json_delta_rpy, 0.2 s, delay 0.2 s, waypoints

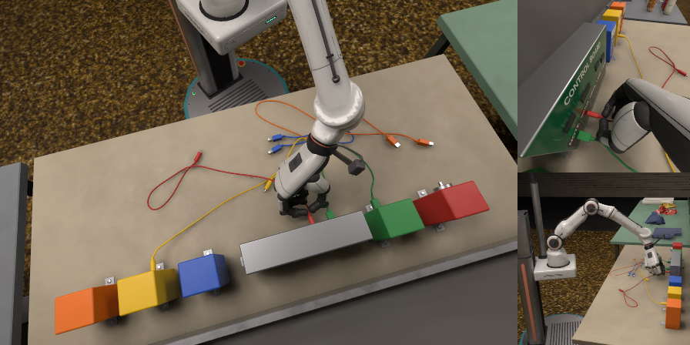R 784 -225 847, 55 3 -84, -37 -89 -28, 0, tips 24 57 155, 26 80 157, 9 62 105, -14 57 93, -30 55 85. Base. Camera 815 -380 1510, -29 16 -94, 60 80 -4

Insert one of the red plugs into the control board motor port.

{"arm": {"position": {"x": 12.0, "y": -4.0, "z": 4.0}, "rotation": {"roll": -0.4, "pitch": 0.0, "yaw": -4.2}, "thumb": {"thumb_x": 1.9, "thumb_y": 10.9, "thumb_z": -5.6}, "index": {"index_x": 1.8, "index_y": -9.3, "index_z": -4.9}, "middle": {"middle_x": 0.0, "middle_y": 0.0, "middle_z": -2.0}, "ring": {"ring_x": 0.0, "ring_y": 0.0, "ring_z": -2.0}, "little": {"little_x": 1.0, "little_y": 0.0, "little_z": -2.0}}, "base": {"forward": -0.1, "left": -0.8, "turn_left": 0.0}}
